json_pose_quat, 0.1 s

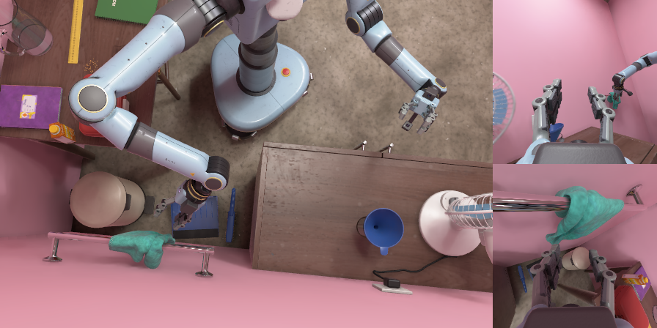R 358 -644 986, -4 -78 -63, -80 -36 49, 50. L 584 37 1054, 9 -79 61, -94 -26 -20, 48. Camera 497 -477 2055, -11 9 -99, 64 77 0
{"right": {"position": [0.358, -0.644, 0.986], "rotation": [0.395, 0.804, -0.408, 0.178], "gripper": 0.050}, "left": {"position": [0.584, 0.037, 1.054], "rotation": [0.507, 0.290, -0.334, 0.740], "gripper": 0.048}}

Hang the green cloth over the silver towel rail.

{"right": {"position": [0.337, -0.618, 0.991], "rotation": [0.405, 0.802, -0.415, 0.143]}}
